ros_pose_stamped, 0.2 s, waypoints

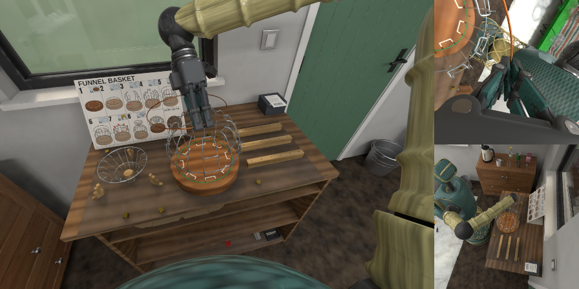R 511 -36 1167, -60 -16 -78, -74 -25 62, 3. Base. Head -9 44. Camera 131 -14 1458, 71 -11 -70, -16 -99 0
pose: {position: {x: 0.5110, y: -0.0364, z: 1.1671}, orientation: {x: 0.762, y: -0.556, z: -0.208, w: 0.257}}
gripper: {position: 0.0034}
base: {forward: 0.0000, left: 0.0000, turn_left: 0.000}
head: {pan: -0.159, tilt: 0.774}

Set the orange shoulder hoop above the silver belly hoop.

pose: {position: {x: 0.5062, y: -0.0660, z: 1.1571}, orientation: {x: 0.771, y: -0.543, z: -0.201, w: 0.264}}
gripper: {position: 0.0000}
base: {forward: -0.0003, left: 0.0000, turn_left: 0.001}
